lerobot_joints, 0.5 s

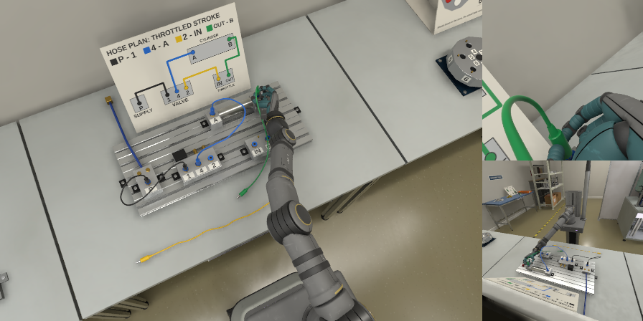R joints -7 82 -44 55 -4 -25 127, 775 -149 930, 86 40 -32, 42 -91 0, 0, tips 18 31 88, 16 49 92, 6 37 53. Torso joints 581. Camera 190 247 2048, 32 -21 -92, -44 -90 4
{"j1.pos": -6.7, "j2.pos": 81.7, "j3.pos": -44.1, "j4.pos": 55.4, "j5.pos": -3.6, "j6.pos": -25.0, "j7.pos": 126.6, "grip.pos": 0, "thumb_x.pos": 18.1, "thumb_y.pos": 30.9, "thumb_z.pos": 88.2, "index_x.pos": 16.0, "index_y.pos": 49.1, "index_z.pos": 91.9, "middle_x.pos": 5.8, "middle_y.pos": 37.3, "middle_z.pos": 52.7, "t1.pos": 580.8}

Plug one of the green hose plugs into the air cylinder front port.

{"j1.pos": -7.4, "j2.pos": 82.7, "j3.pos": -44.1, "j4.pos": 56.0, "j5.pos": -2.1, "j6.pos": -25.1, "j7.pos": 125.9, "grip.pos": 0, "thumb_x.pos": 18.1, "thumb_y.pos": 51.5, "thumb_z.pos": 73.8, "index_x.pos": 20.6, "index_y.pos": 25.2, "index_z.pos": 72.6, "middle_x.pos": 5.8, "middle_y.pos": 37.3, "middle_z.pos": 52.6, "t1.pos": 578.6}
